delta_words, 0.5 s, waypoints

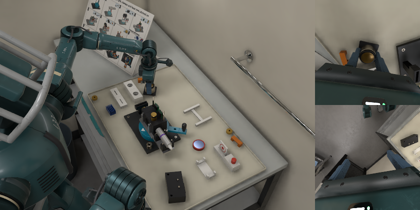R -58 767 325, 0 100 0, 12 0 99, 110. L -33 1051 1113, 0 100 0, -11 0 -99, 43. Base. Camera 1935, 0 72 69, 100 0 0

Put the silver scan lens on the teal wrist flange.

R right 0 L left 8 up 67 near 12 cw 19 close 10 B500500500
